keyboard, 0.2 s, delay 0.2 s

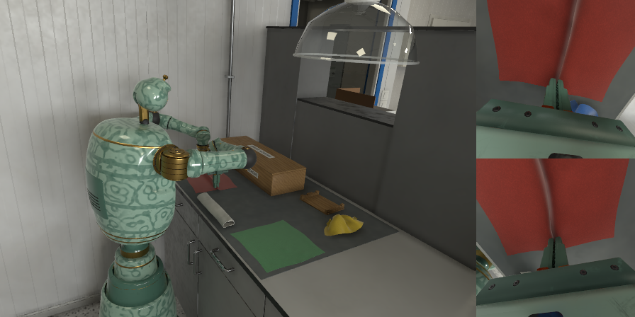R -77 721 1558, 0 100 -1, 90 0 43, 2. L -167 721 1756, 0 100 0, -90 0 -44, 2. Base. Camera 1644, 2 34 94, 100 -5 0

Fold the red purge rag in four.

R> d5 r20 w1 x1 L> d4 r20 x2
